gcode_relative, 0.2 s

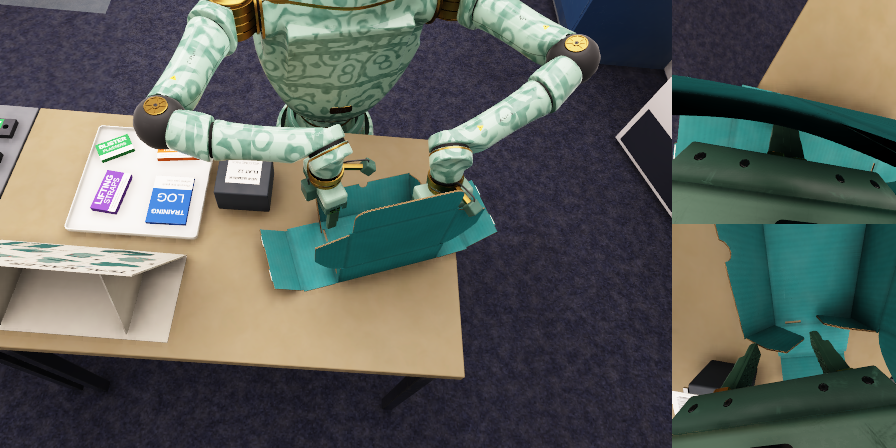R 482 -111 858, 1 1 -100, 97 23 2, 70. L 563 123 840, 29 3 -96, 9 -100 -1, 0. Base. Camera 971 -242 1745, -44 15 -88, 20 98 6

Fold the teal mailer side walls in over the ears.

T1 G91 G1 X12.3 Y2.2 Z-4.4 A0.0 B0.0 C0.3 S69.9
